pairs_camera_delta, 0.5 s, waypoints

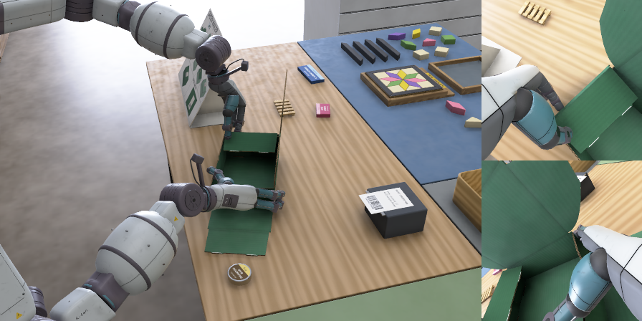R 16 63 1445, 18 -22 96, 94 32 -11, 119, tips 28 -43 132, 30 158 132, 6 157 134. L -26 -81 1604, -5 100 0, -37 -2 -93, 21, tips 21 -30 153, 22 -87 155, 9 -54 93. Base. Camera 941, -4 -82 -58

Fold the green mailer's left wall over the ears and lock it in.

R: position x=+0 y=+6 z=+6 rotation rx=+0.6 ry=+1.3 rz=-1.0 thumb thumb_x=-7 thumb_y=+1 thumb_z=+1 index index_x=+0 index_y=-2 index_z=+1 middle middle_x=+0 middle_y=+0 middle_z=+0 | L: position x=+4 y=+15 z=-3 rotation rx=+17.4 ry=-9.3 rz=-5.7 grip=-1 thumb thumb_x=+0 thumb_y=+0 thumb_z=+0 index index_x=+0 index_y=+2 index_z=+0 middle middle_x=-1 middle_y=+0 middle_z=+0 | base forward=+0 left=+0 turn_left=+0.0
